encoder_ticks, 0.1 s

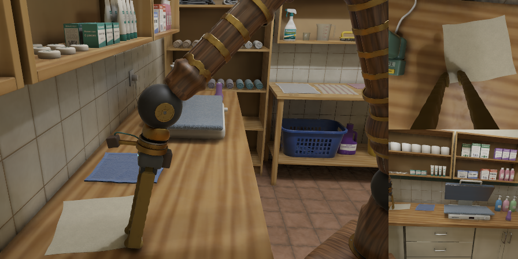R joints -65 19 115 -2 33 7, 359 699 924, 12 19 -98, 86 -51 0, 28. Camera -241 1030 1415, 72 -62 -32, -65 -76 0
1312,2267,3352,2021,2429,2130,28

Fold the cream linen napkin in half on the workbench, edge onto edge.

1314,2266,3355,2029,2422,2122,0
